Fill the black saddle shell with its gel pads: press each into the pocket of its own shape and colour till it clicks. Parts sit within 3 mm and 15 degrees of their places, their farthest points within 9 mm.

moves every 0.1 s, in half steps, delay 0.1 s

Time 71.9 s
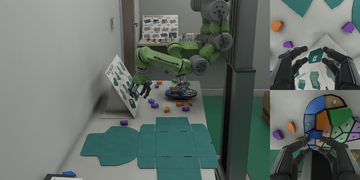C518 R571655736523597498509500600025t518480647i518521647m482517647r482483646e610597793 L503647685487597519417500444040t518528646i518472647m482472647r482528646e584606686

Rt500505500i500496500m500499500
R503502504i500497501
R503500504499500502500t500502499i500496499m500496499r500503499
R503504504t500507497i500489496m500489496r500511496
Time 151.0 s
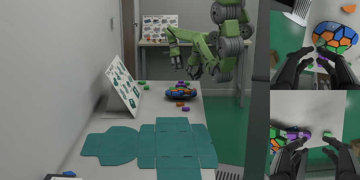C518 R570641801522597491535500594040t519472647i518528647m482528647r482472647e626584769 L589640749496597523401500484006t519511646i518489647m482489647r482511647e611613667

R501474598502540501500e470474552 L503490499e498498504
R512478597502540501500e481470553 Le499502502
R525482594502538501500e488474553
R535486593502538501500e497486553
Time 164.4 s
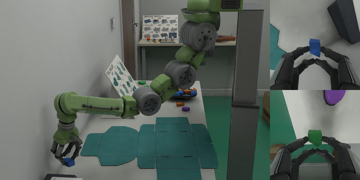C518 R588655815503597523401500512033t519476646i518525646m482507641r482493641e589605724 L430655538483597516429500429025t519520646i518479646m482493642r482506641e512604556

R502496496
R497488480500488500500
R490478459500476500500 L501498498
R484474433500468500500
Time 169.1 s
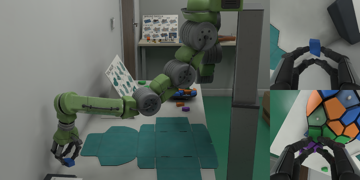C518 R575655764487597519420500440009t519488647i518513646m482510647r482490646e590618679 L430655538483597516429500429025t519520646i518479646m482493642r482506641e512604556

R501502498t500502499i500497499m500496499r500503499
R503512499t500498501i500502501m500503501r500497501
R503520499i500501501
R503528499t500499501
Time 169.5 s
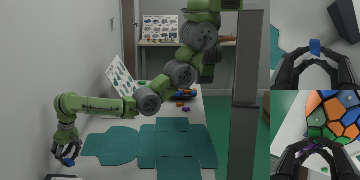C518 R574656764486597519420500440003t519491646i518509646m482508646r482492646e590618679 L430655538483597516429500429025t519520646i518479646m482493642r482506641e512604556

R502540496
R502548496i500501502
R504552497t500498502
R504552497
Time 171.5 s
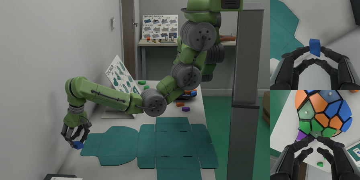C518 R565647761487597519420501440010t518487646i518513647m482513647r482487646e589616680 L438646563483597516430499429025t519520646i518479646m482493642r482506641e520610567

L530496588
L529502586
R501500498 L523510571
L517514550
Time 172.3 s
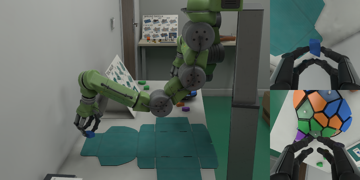C518 R565647761486597519420500440010t518487646i518513647m482513647r482487646e589616680 L445648584483597516430500429025t519520646i518479646m482493642r482506641e527615575

hold
hold
B499497501
B497493503
B494487506
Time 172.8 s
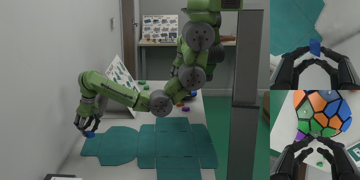C518 R565647761486597519420500440010t518487646i518513647m482513647r482487646e589616681 L445648583483597516430500429025t519520646i518479646m482493642r482506641e527615575

B491482508
B489476510
B487471512
B485467515
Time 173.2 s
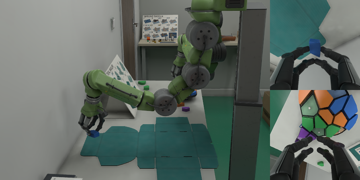C518 R567647766486597519421500439010t518487646i518513647m482513647r482487646e593616686 L450648586483597516431500428025t519520646i518479646m482493642r482506641e533615580

B483462517
B481458519
B480453520
B478449522
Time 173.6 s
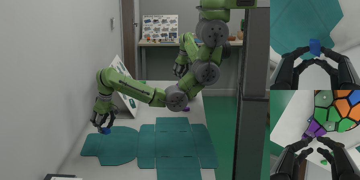C518 R570647778485597518424500435010t518487646i518513647m482513647r482487646e600616699 L463648592482597515435500424025t519520646i518479646m482493642r482506641e546615590

B476445524
B475443525
B474439526
B473437527
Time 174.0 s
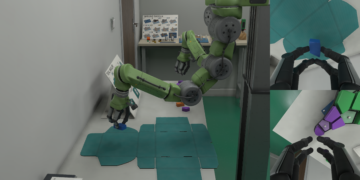C518 R575647795484597517429500430010t518487646i518513647m482513647r482487646e610616718 L480648602481597514440500420025t519520646i518479646m482493642r482506641e563615606

B471434529
B470433530
L502498501 B470431530
B470430530
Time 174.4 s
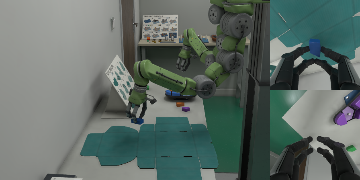C518 R579647816483597515435500424010t518487646i518513647m482513647r482487646e620616742 L501648616480597512447500415025t519520646i518479646m482493642r482506641e583615626

B470429531
B469429531
B469429531
B470429530
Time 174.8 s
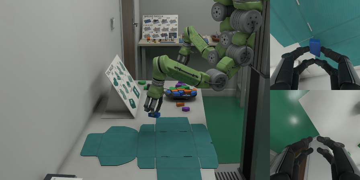C518 R581647839481597514442500419010t518487646i518513647m482513647r482487646e629616769 L521648633479597510455500411025t519520646i518479646m482493642r482506641e602614650

B471431530
B471433529
B471435529
B472437528
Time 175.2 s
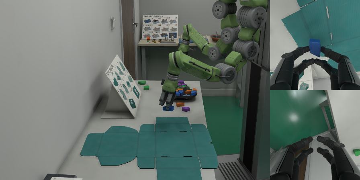C518 R581648862480597512449500414010t518487646i518513647m482513647r482487646e635616796 L539647651478597508462500407025t519520646i518479646m482493642r482506641e618615675

B474440526
B475443525
B477446524
B478450522
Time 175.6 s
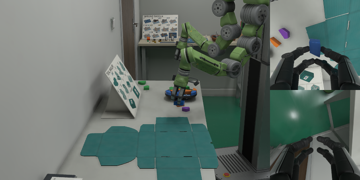C518 R580647882479597510456500410010t518487646i518513647m482513647r482487646e638616821 L555647668478597507470500405025t519520646i518479646m482493642r482506641e631615698

B480453520
B481458518
B483463516
B485468514
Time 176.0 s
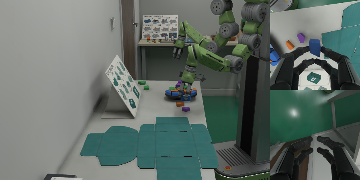C518 R577648897479597509462500408010t518487646i518513647m482513647r482487646e639616839 L565647683478597505476500403025t519520646i518479646m482493642r482506641e640615717

B488473512
B490478510
B492483507
B495488505
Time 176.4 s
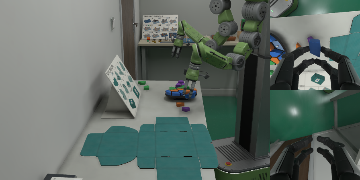C518 R576648906478597508465500406010t518487646i518513647m482513647r482487646e640616851 L571647691477597504479499402025t519520646i518479646m482493642r482506641e645615729

B498494503
hold
hold
hold
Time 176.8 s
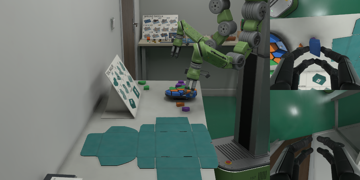C518 R575648909478597508466500406010t518487646i518513647m482513647r482487646e640616854 L573647694477597504480499402025t519520646i518479646m482493642r482506641e646615732

hold
hold
hold
hold
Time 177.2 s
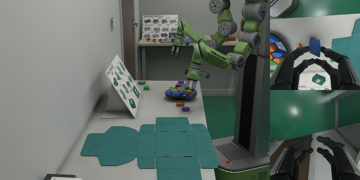C518 R575647908478597508466500406010t518487646i518513647m482513647r482487646e640616854 L573648693477597504480500402025t519520646i518479646m482493642r482506641e646615732

hold
hold
R492498489500488500500t500494500i500506500m500506500r500494500 L501496519500498500500
R480498478500474500500t500489500i500512500m500512500r500488500 L500494543500496500500
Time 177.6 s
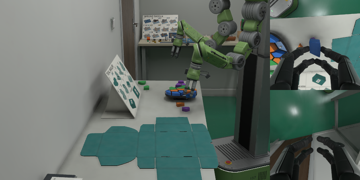C518 R575647908478597508466500406010t518487646i518513647m482513647r482487646e640616854 L573648693477597504480500402025t519520646i518479646m482493642r482506641e646615732

R466496462500466500500t500484500i500516500m500517500r500484500 L498496569500494500500
R454496446500464500500t500487500i500514500m500514500r500486500 L496500584500494500500
R443498429499462502500 L497504591500494500500
R436498419499462502500 L495508590502494501500
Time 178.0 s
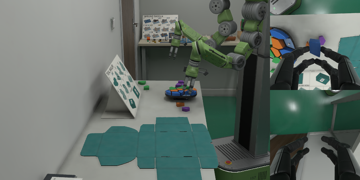C518 R568647900478597503487501401040t518471647i518527647m482527647r482473646e638615854 L572647706477597503484499401025t519520646i518479646m482493642r482506641e648617738

R438500413499462502500 L496514588502492501500
R439500409500462500500 L498520585502492501500
R442500408499462502500 L499522570500494500500
R445502408499462502500 L500520552500496500500
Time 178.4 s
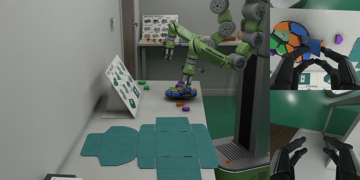C518 R555647883478597498514501401047t518468646i518531647m482531647r482469646e634615853 L571650724477597502489499401025t519520646i518479646m482493642r482506641e652620745

R447504407497462501500 L499512527502498501500
R448506405497462501500
R448504405499462502500
R450506406499462502500
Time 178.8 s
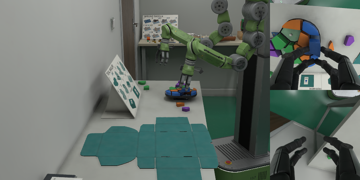C518 R543649863480597491541500409047t518468646i518531647m482531647r482469646e626614852 L570653731477597502491500400025t519520646i518479646m482493642r482506641e654621748

R453506405499462502500
R455508406499462502500
R455508406499462502500
R456510404497462501500
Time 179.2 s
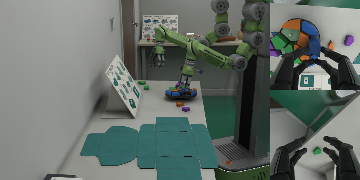C518 R533650843483597486564500423047t518468646i518531647m482531647r482469646e617612848 L570653731477597502491500400025t519520646i518479646m482493642r482506641e654621747

R458512403497462501500
R460514404499462502500
R462514405499462502500
R463516403499462502500
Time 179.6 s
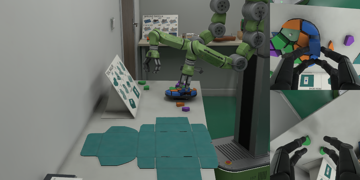C518 R523654820488597481585500447047t518468646i518531647m482531647r482469646e604608841 L570653731477597502491500400025t519520646i518479646m482493642r482506641e654621748

R467520404499462502500
R471524405499462502500
R480526415499462502500
R486526427499464502500
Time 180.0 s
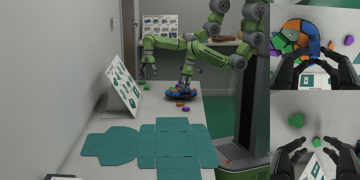C518 R517658802494598479595500469047t518468646i518531647m482531647r482469646e596604834 L570653731477597502491500400025t519520646i518479646m482493642r482506641e654621748

R494522447499466502500
R500516466499470502500
R503508486499482502500
R504502497
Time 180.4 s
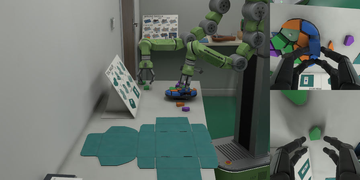C518 R515663790499598478600500494047t518468646i518531647m482531647r482469646e589598828 L570653731477597502491500400025t519520646i518479646m482493642r482506641e654621748

hold
hold
hold
hold
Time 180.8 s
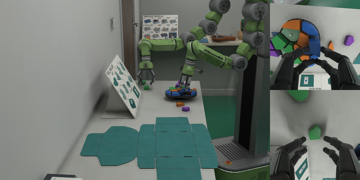C518 R515663789499597477600500496047t518468646i518531647m482531647r482469646e589598828 L570653731477597502491500400025t519520646i518479646m482493642r482506641e654621748

R501508503 L502508496514500499500
R501520503 L500518491531500496500
R501528503498500499500 L499520488539500495500
R500528500t500503500i500497500m500497500r500503500 L499518488536498496500t500490497i500516495m500504499r500496499
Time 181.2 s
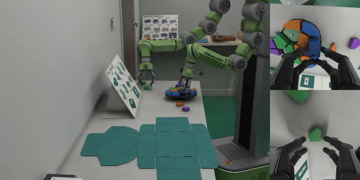C518 R515667790499597477600500496047t518468646i518531647m482531647r482469646e589599828 L570656730479596519491517402025t519520646i518479646m482493642r482506641e652621744

R502518501t500508500i500491500m500491500r500508500 L501512494523498499500t500497499i500506498m500501499r500499499
R504508500t500512500i500488500m500488500r500512500 L504508497t500501500i500499500m500499500r500501500
R504502502t500502499i500496499m500496499r500503499 Lm500499500r500501500
Rt500505498i500491497m500492497r500507498 Lt500501500i500498500m500498500r500502500
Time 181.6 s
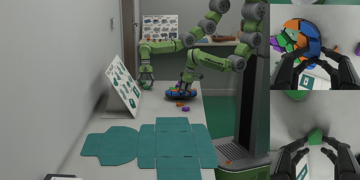C518 R515670789499597477600500496035t518475647i518526647m482522647r482477647e588599828 L570658729479594529492528404028t519522646i518478646m482492642r482507642e651621742

Rt500510496i500483494m500487495r500512495 Lt500502500i500497500m500498500r500502500
Rt500514496i500480493m500484494r500516494 L499498502497500501500t500503500i500496500m500497500r500503500
Ri500481494m500489496r500512496 L501488507484500501500t500503499i500495500m500497500r500503500
Rt500515496i500479494m500493498r500508498 L503476511470500502500t500497500i500501500m500494504r500507505
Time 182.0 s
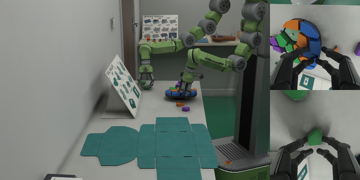C518 R515670790499597477600500496033t518475646i518524646m482509641r482489641e588599828 L570658729479594527492526404032t519525646i518477646m482490642r482509642e651621742

R504492502 L504478514462500503500i500504500m500496504r500505505
R504484502i500479493r500502500 L502488513464502504500i500504501r500503504
R502470501500508500500 L502496510478512504500t500496500i500504500m500502501r500498501
R500458500500518500500 L502498505492524503500t500496500i500504500m500503500r500496500
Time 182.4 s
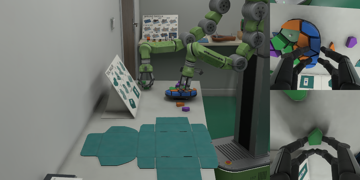C518 R515668790499597477600500496033t518476646i518525647m482506641r482493641e589599828 L570655732477597504490501400027t519522646i518479647m482485646r482515646e654621747

R498448499502528501500 L504500502498530499500t500496500i500505500m500504500r500495500
R497444501500536500500 L504500502500534500500t500496500i500505500m500504500r500495500
R497452501500538500500 L505500503500536500500t500496500i500505500r500495500
R498464504500540500500 L506500506500536500500t500496500i500505500m500504500r500495500
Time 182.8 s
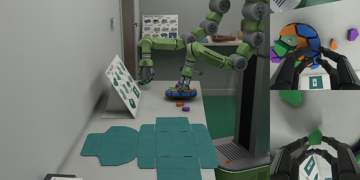C518 R514658790494597478597500474033t518475646i518525647m482506641r482493641e591600828 L570655732478597507469500405016t519516646i518484647m482489646r482509647e654621747

R496474503500540500500 L504500505500536500500t500496500i500505500m500504500r500495500
R498482504500540500500 L504500505500536500500t500496500i500505500m500504500
R497490501500540500500 L505500503500532500500t500496500i500505500m500504500
R499496502500540500500 L505502503500528500500t500496500i500505500m500504500
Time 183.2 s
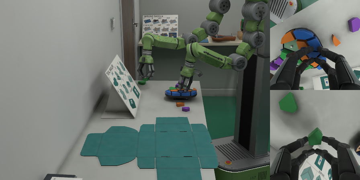C518 R513653790488597480585500448033t518475646i518525647m482506641r482493641e593601828 L571655733481597512445500416006t519511646i518489647m482492647r482506647e653620746

R498498504500540500500 L504508502500518500500t500496500i500505500
R500498504500536500500 L502518501t500496500i500504500
R501498503500522500500 L504526502i500501500
L506538501t500496498i500507497m500510495r500490495
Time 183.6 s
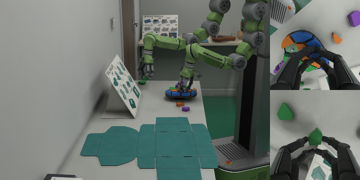C518 R512653791483597484568500427033t518475646i518525647m482506641r482493641e594602828 L571656733482597514436499423000t519507646i518494646m482493648r482506648e653620746

R498502499500502500500 L508546502t500491495i500515493m500518491r500482491
R496502498 L508548502t500488494i500520490m500522488r500478488
L508548502
L508540502i500518493m500521489
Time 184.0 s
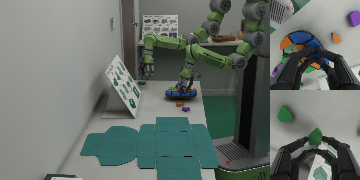C518 R512653791482597484567500425033t518475646i518525647m482506641r482493641e594602828 L571657733481597512437497423000t518506644i518495644m482495647r482505647e653620746

L508514502t500493498i500512496m500515492r500485492
L505486503t500500501i500502500m500503497r500497497
L504482502t500504502i500494502m500495500r500505500
L503484499t500504501i500493502m500494500r500506500
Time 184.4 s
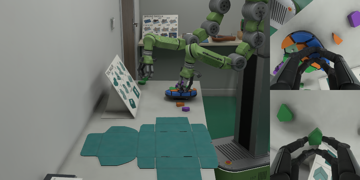C518 R511653791483597485567500425033t518475646i518525647m482506641r482493641e594602828 L571656733483598513436499423000t518508646i518495645m482494646r482506646e652620746

hold
hold
Li500499500m500499500r500501500
hold
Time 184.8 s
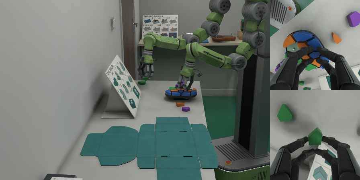C518 R512653791483597485567500425033t518475646i518525647m482506641r482493641e595602828 L572654733482597514437500423006t518511646i518489647m482489646r482511647e653619746

L498500499
hold
hold
hold
R523494487 L504496497500488500500t500506500i500494500m500494500r500506500
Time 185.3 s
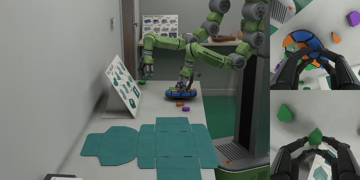C518 R512653791483597485567500425033t518475646i518525647m482506641r482493641e595602828 L571655733482597514437500423006t518511646i518489647m482489646r482511647e652619746

R544492471 L502494492500476500500t500511500i500488500m500489500r500511500
R569490455500502500500 L506492485500468500500t500513500i500486500m500487500r500513500
R584490447 L508490477500464500500i500490500
R592490442 L509490471500464500500
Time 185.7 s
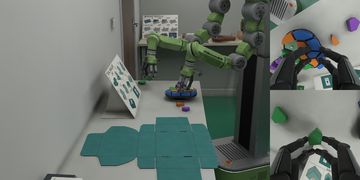C518 R520652786482597485566500425033t518475646i518525647m482506641r482493641e600605826 L572654731481597512448500414025t518521646i518480647m482480646r482520647e653620746

R594492441 L506490467500464500500
R593496440499502497500 L500492466500464500500
R590498441 L494496465500464500500
R590502441500502500500 L491500466500462500500
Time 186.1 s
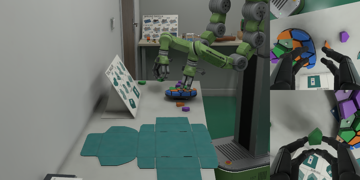C518 R539650773482597485565500424033t518475646i518525647m482506641r482493641e612610824 L572652725478597506473500404035t518525646i518475647m482475646r482525647e653620745

R589506443500502500500 L488504467499464502500
R576512454 L486508470499464502500
R556514466 L482510475500464500500
R529510484 L479514480498464499500
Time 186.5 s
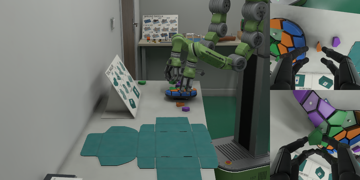C518 R556651762482597485564501423033t518475646i518525647m482506641r482493641e621613822 L570653717477597501499500400035t518525646i518475647m482475646r482525647e651620743

L477516483498464499500
R502500501 L478518486499464502500
L481520490499464502500
L480522494500462500500
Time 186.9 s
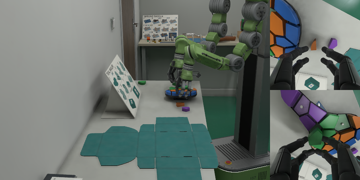C518 R560653759482597485564500423033t518475646i518525647m482506641r482493641e623614822 L565657713478597495525500403035t518525646i518475647m482475646r482525647e647620742

L480520499500462500500
L482518500499464502500
L486516501499466502500
L490510502499466502500
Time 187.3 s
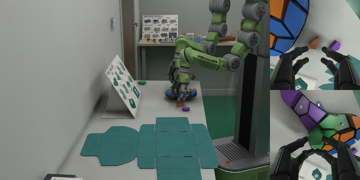C518 R560653759482597485564500424033t518475646i518525647m482506641r482493641e623614822 L561661711481597489550500413035t518525646i518475647m482475646r482525647e644619742

L496508503500470500500
L499502502500482500500
hold
hold
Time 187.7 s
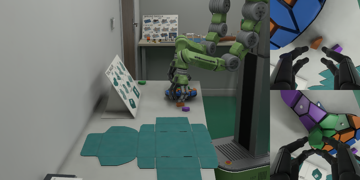C518 R560653759482597485564500424033t518475646i518525647m482506641r482493641e623614822 L559663711483597485566500425035t518525646i518475647m482475646r482525647e642619743

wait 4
L504498502
hold
L503498504
hold
